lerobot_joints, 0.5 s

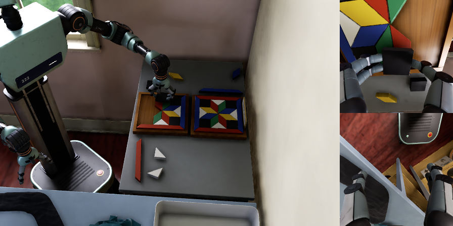R joints -27 3 135 3 -108 -88, 262 -243 50, 0 0 -100, 0 100 0, 126, tips 0 -75 146, 12 74 147, -12 74 147. L joints -5 49 101 48 -92 37, 397 456 57, 0 0 -100, -87 -48 0, 52, tips 0 36 135, 12 -33 132, -12 -33 132. Torso joints 765. Base. Camera 1277 -474 1402, -44 49 -75, 76 66 -1
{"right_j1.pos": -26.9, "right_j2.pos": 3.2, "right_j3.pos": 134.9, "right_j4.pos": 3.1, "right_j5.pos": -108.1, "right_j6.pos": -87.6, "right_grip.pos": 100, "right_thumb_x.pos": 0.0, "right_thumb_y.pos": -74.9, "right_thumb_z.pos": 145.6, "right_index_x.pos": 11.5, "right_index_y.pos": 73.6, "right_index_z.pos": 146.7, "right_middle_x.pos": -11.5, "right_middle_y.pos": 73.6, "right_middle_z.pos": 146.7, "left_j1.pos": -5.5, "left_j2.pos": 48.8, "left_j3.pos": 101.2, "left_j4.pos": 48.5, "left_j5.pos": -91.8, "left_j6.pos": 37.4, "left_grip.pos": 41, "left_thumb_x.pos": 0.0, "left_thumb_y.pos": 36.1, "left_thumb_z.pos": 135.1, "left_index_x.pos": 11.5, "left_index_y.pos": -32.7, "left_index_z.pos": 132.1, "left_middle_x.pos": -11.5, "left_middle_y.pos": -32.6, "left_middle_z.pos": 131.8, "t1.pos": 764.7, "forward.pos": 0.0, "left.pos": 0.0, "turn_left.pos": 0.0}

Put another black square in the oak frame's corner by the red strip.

{"right_j1.pos": -26.9, "right_j2.pos": 3.2, "right_j3.pos": 135.0, "right_j4.pos": 3.0, "right_j5.pos": -108.1, "right_j6.pos": -87.6, "right_grip.pos": 100, "right_thumb_x.pos": 0.0, "right_thumb_y.pos": -74.9, "right_thumb_z.pos": 145.6, "right_index_x.pos": 11.5, "right_index_y.pos": 73.6, "right_index_z.pos": 146.7, "right_middle_x.pos": -11.5, "right_middle_y.pos": 73.6, "right_middle_z.pos": 146.7, "left_j1.pos": 2.9, "left_j2.pos": 21.2, "left_j3.pos": 106.0, "left_j4.pos": 22.2, "left_j5.pos": -107.8, "left_j6.pos": 42.3, "left_grip.pos": 29, "left_thumb_x.pos": 0.0, "left_thumb_y.pos": 29.2, "left_thumb_z.pos": 133.5, "left_index_x.pos": 11.5, "left_index_y.pos": -28.6, "left_index_z.pos": 131.0, "left_middle_x.pos": -11.5, "left_middle_y.pos": -28.0, "left_middle_z.pos": 130.4, "t1.pos": 764.8, "forward.pos": 0.1, "left.pos": 0.0, "turn_left.pos": 0.0}
